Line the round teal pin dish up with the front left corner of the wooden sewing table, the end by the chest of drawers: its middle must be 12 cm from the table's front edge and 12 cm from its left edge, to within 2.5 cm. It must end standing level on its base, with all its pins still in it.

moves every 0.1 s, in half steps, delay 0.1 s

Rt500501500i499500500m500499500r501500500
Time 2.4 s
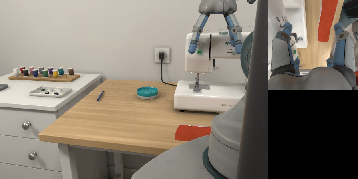C519 R560532440500600500414500449160t500407658i593500658m500593658r407500658e573461369

R490500497t500512500i488500500m500488500r512500500
R473500495
R449502492t500511499i489500499m500489499r511500499
R422502488t500511499i490500499m500490499r510500499
R404504488t500504500i497500500m500497500r503500500
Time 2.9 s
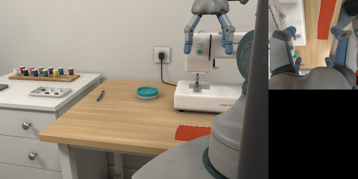C519 R553532439500600500414500449141t500420657i580500658m500580658r420500658e572461369

R398506491t500510501i485500502m500485502r515500502
R397510499t500504500i495500500m500495500r505500500
R396512507
R400516521t500507500i491500500m500491500r509500500
R405522535t500499500i501500499m500501499r499500499
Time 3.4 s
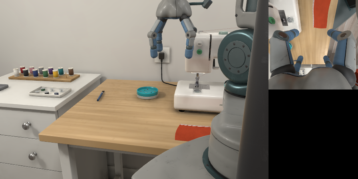C519 R525534439501600500414500449122t500429657i571500658m500571658r429500658e563461376

R417528551
R429532566
R447534580
R462538591i501500500m500501500r499500500
R478540595
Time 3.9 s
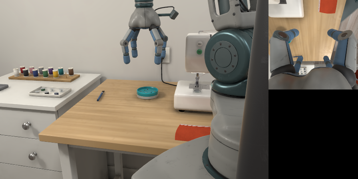C519 R505542456500600499414500449123t500429658i571500657m500571657r429500657e545463395

R489540598
R499540599
R505542598
R511546597
R515548595
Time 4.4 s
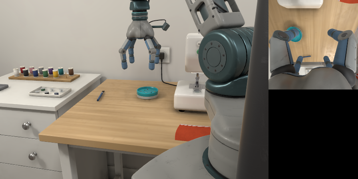C519 R503554482500600499414500449124t500429658i572500657m500572657r428500657e534474416

R518554593
R520558588
R521566578
R519572566
R515566545
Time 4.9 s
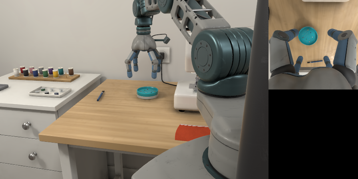C519 R507570504500600499414499449124t500428658i572500657m500572657r428500657e529494435

R509552523
R505530510
hold
hold
hold
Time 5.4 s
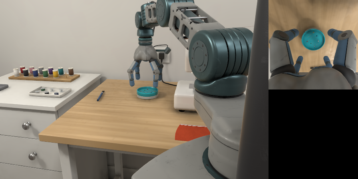C519 R508579509500600500414500449124t500428658i572500657m500572657r428500657e528504440

R502502500t500501500i498500500m500498500r502500500
R504514498t500503500i494500501m500494501r506500501
R508530495t500514500i478500500m500478500r522500500
R508546497t500505500i492500500m500492500r508500500
R506556497t500499500i503500500m500503500r497500500
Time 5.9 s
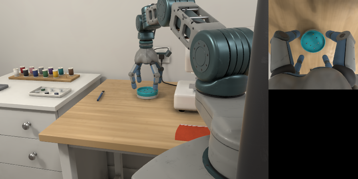C519 R509584508500600500414500449104t500437658i560500658m500560658r440500658e529504440

R502548498
R500532498i507500500m500507500r493500500
R500516500
hold
hold
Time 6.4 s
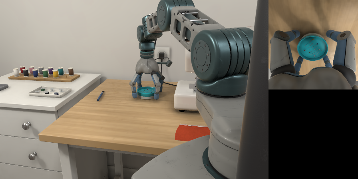C519 R510593508500600500414500449115t500433658i567500658m500567658r433500658e529508441

hold
Rt500511500i489500500m500489500r511500500
hold
Rt500511500i489500500m500489500r511500500
Rt500512500i489500500m500489500r511500500
Rt500501500i499500500m500499500r501500500
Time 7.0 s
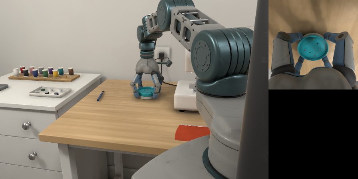C519 R510593508500600500414500449093t500444658i556500658m500556658r443500658e529508441

Rt500503499i494500499m500493499r507500499
Rt500507499i488500498m500486498r513500498
Rt500511498i484500497m500483497r517500497
R500488500
R498470498
R493460493t500509499i486500498
R489458487r515500498e503476488
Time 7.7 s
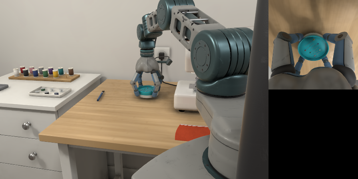C519 R510591508500600500414500449089t500446657i554500657m500555658r445500657e529506441

R489468489
hold
R498498498
hold
R500498500
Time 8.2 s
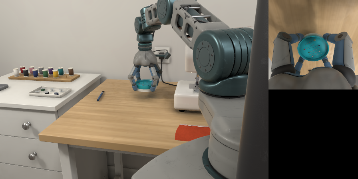C519 R508584506500600500414500449088t500447657i553500657m500554657r446500657e529502439

R495498494
R484498484
R468496469
R453494455
R439494440
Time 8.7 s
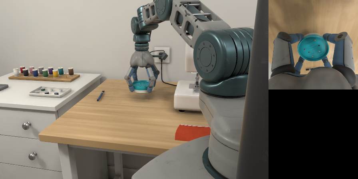C519 R503584501500600500414500449088t500447657i553500657m500554657r446500657e528499437

R432494429
R427496426
R425496426
R423496426
R423496424
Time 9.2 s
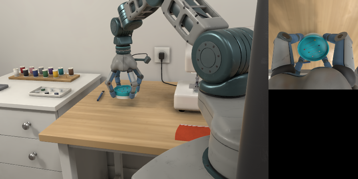C519 R484583482500600501414500449088t500447657i553500657m500554657r446500657e520489427

R425498424
R425500426
R425502426e464494468
R423506426e462500470
R430514431
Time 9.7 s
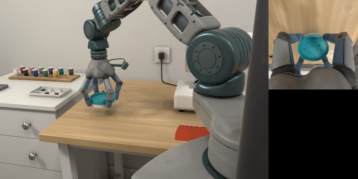C519 R463584462500600500414500449088t500447657i553500657m500554657r446500657e510485417

R437524439
R455532453
R475536473
R491532491
R498524498
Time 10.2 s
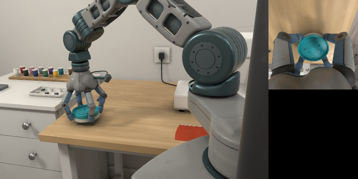C519 R450591449500600500414500449088t500447657i553500657m500554657r446500657e500488412

R500512500
R502504500
hold
hold
hold
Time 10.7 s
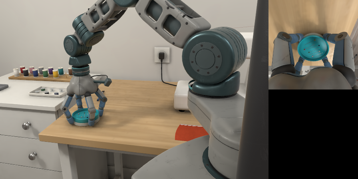C519 R450594449500600500414500449089t500446657i553500657m500554657r446500657e499489413

Rt500504499i493500499m500493499r507500499
Rt500501500i499500500m500501500r499500500
Rt500498500i502500500m500502500r498500500
Rt500496500i504500500m500504500r496500500
Rt500489500i511500500m500510500r490500500
Rt500481500i520500500m500519500r481500500
Rt500485500i516500500m500515500r485500500
hold
Rt500498500
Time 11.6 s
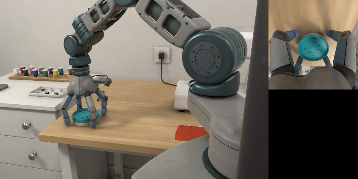C519 R450594449500600500414500449123t500429657i570500658m500570658r429500658e499489413

Ri501500500
R500498500
R500496500
R500488500
R500476500
R502456498
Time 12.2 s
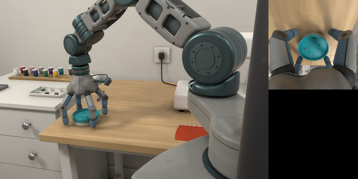C519 R450593449500600500414500449127t500426657i573500657m500573657r427500657e499488413

R507434491
R514422482
R523422473
R525440471
R523462475
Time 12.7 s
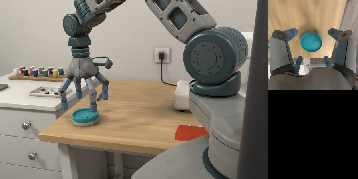C519 R453576445500600500414500449127t500426657i574500657m500573657r427500657e506479407

R516482482
R507492491
R502498498
hold
hold
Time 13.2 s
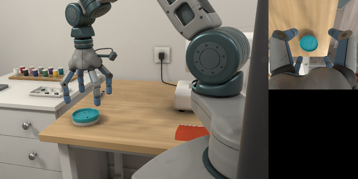C519 R457570441500600500414500449127t500426657i574500657m500573657r427500657e511475404

hold
hold
hold
hold
hold
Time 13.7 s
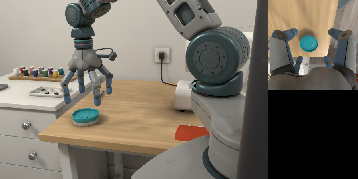C519 R457570442500600500414500449127t500426657i574500657m500573657r427500657e510475404

hold
hold
hold
hold
hold
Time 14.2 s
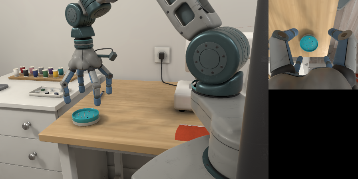C519 R457570442500600500414500449127t500426657i574500657m500573657r427500657e510475404

done
